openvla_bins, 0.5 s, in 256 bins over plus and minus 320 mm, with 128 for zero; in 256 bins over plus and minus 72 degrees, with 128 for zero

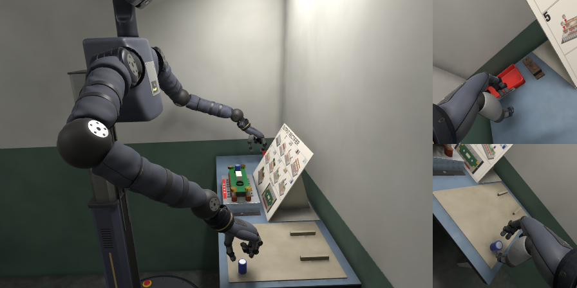R 72 312 814, 4 95 32, 93 -15 33, 37, tips 14 21 124, 24 73 125, 6 73 125, -10 40 66, -21 39 60. L 221 32 1577, 4 94 33, -100 4 0, 32, tips 15 -23 124, 24 -70 125, 6 -70 125, -10 -41 66, -21 -39 59. Base. Camera 1475, -4 -95 -32

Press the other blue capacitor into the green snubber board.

129 139 131 128 129 128 58 128 131 128 128 125 128 128 125 128 128 128 128 128 128 128 128 128 128 128 128 128 85 128 128 128 128 128 128 128 128 128 128 128 128 128 128 128 128 128 128
